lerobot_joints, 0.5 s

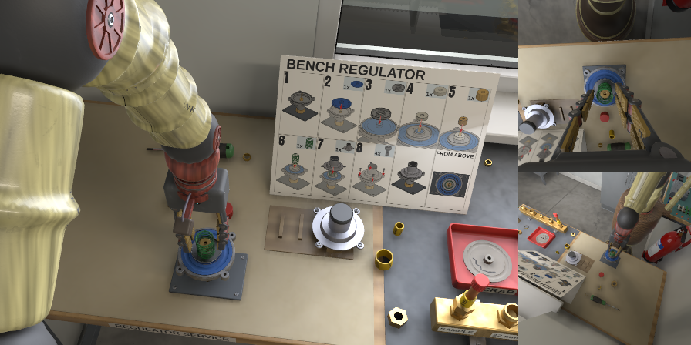R joints 8 2 41 111 0 26 -5, 443 -55 134, 1 0 -100, 5 100 0, 46. Torso joints 253. Camera -37 -179 950, 61 4 -79, 7 -100 1
{"j1.pos": 7.8, "j2.pos": 1.6, "j3.pos": 40.8, "j4.pos": 110.8, "j5.pos": 0.1, "j6.pos": 26.3, "j7.pos": -4.8, "grip.pos": 35, "t1.pos": 253.3}

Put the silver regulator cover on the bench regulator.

{"j1.pos": 7.9, "j2.pos": -1.2, "j3.pos": 38.6, "j4.pos": 111.8, "j5.pos": 0.2, "j6.pos": 30.3, "j7.pos": -4.9, "grip.pos": 35, "t1.pos": 253.4}
